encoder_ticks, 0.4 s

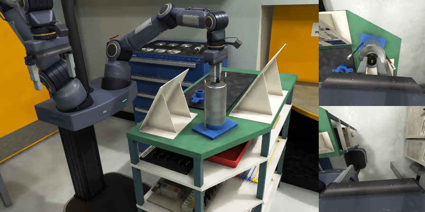R joints 11 -3 -5 90 -19 87 -16, 343 -402 1217, 0 0 -100, 0 -100 0, 110. L joints -1 58 33 46 -46 90 -163, 629 123 1085, 0 0 -100, -15 -99 0, 26. Torso joints 588. Base. Camera 1024 -864 1453, -52 75 -42, 84 54 -7
2177,2012,1992,3077,1826,3038,1864,110,2039,2707,2424,2577,1525,3071,196,26,588,0,0,2048

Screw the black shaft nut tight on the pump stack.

2177,2012,1992,3077,1826,3038,1863,110,2039,2705,2422,2581,1525,3067,208,41,588,0,0,2048
